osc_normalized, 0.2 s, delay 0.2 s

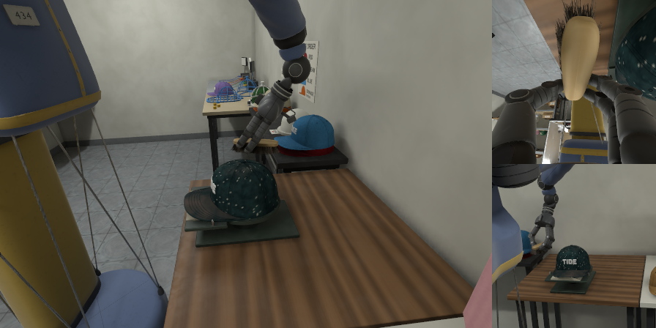R 664 76 176, -55 7 -83, -11 -99 0, 32, tips 0 -26 176, 15 28 178, -15 28 178. Base. Camera 723 -715 469, -7 90 -42, 100 7 -3

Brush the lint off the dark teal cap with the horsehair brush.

[0.002, 0.002, 0.126, 0.000, 0.000, 0.000, 0.78, 0.000, 0.000, 0.000, 0.000, 0.000, 0.000, 0.000, -0.006, -0.006, 0.000, 0.000, 0.000]
